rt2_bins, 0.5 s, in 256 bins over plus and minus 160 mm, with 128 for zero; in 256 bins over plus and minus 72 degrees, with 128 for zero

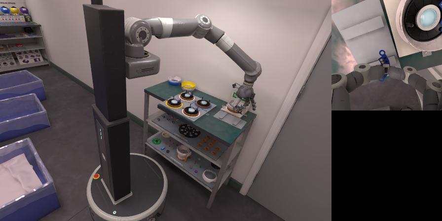R 652 -327 78, 1 0 -100, 99 -16 1, 5, tips 0 -16 158, 30 114 166, 0 12 159, -30 112 167. Base. Camera -406 -824 674, 55 65 -53, 79 -60 9

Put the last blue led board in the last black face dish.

0 117 220 136 128 128 144 253 128 129 127 128 125 130 128 128 128 128 128 128 128 128 128
